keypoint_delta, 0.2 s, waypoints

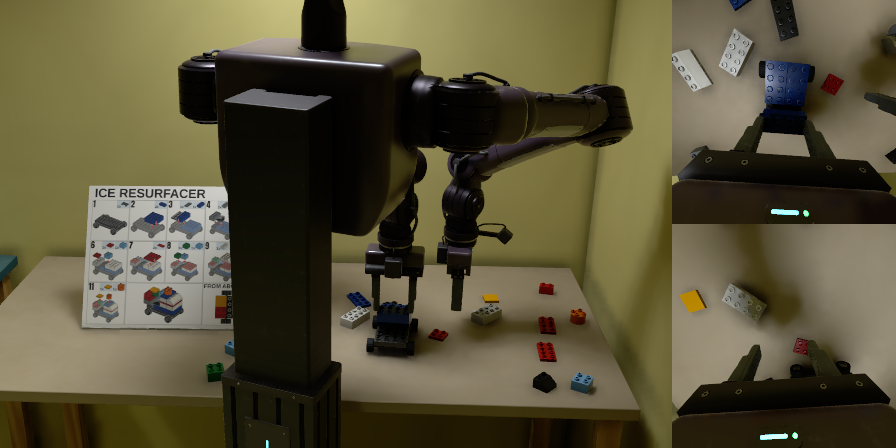R 250 775 1580, 0 100 0, -16 0 -99, 67. L 116 760 1512, 0 100 -1, 99 0 -16, 57. Base. Camera 852, 0 36 93, 100 0 0

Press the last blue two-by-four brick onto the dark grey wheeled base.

R499500501 L499501501487499502513499498
